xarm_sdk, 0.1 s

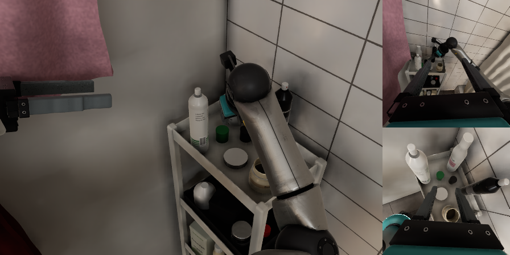R 540 -285 155, 57 6 -82, 30 -94 14, 47. L 306 -82 395, 51 -81 -29, -74 -59 33, 80. Camera -66 -278 697, 72 12 -69, 12 -99 -4
right.set_servo_cartesian([540.2, -284.6, 155.0, 170.3, -33.6, 23.1])
right.set_gripper_position(499)
left.set_servo_cartesian([305.5, -82.0, 394.9, 131.2, -63.8, -5.8])
left.set_gripper_position(850)

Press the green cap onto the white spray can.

right.set_servo_cartesian([581.2, -279.5, 126.7, 176.0, -30.4, 23.2])
left.set_servo_cartesian([305.4, -82.0, 394.7, 131.2, -63.8, -5.9])
